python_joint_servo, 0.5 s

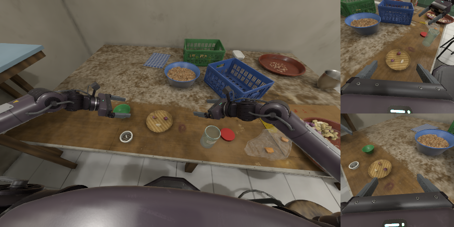R joints 30 61 -35 116 -45 -8 -112, 535 -130 217, 53 62 -58, 76 -65 0, 110. L joints 13 89 -26 110 -33 28 -120, 494 273 225, 41 -71 -57, -87 -50 0, 110. Torso joints 365. Base. Head 5 52. Camera 128 7 669, 61 5 -79, 9 -100 0
right.servo_j([0.525, 1.067, -0.609, 2.029, -0.782, -0.148, -1.955])
right.gripper.move(0.110)
left.servo_j([0.224, 1.560, -0.446, 1.926, -0.568, 0.495, -2.091])
left.gripper.move(0.110)
torso.move(0.365)
base.move(0.000, 0.000, 0.000)
head.move(0.088, 0.906)

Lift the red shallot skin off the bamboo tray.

right.servo_j([0.524, 1.066, -0.611, 2.027, -0.781, -0.147, -1.957])
left.servo_j([0.491, 1.240, -0.506, 1.782, -0.998, 0.354, -2.358])
left.gripper.move(0.070)
